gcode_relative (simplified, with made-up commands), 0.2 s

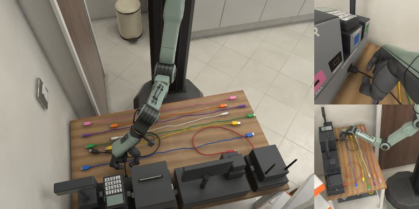R 756 -286 41, 41 5 -91, 12 -99 0, 8, tips 22 37 129, 24 76 131, 8 53 89, -13 49 80. Base. Camera 1149 -178 1108, -55 4 -84, 9 100 -2

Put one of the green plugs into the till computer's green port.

G91 G1 X-22.8 Y31.7 Z16.9 A0.0 B0.1 C4.4 S8.3
M100 (base) -0.1 0.0 0.0
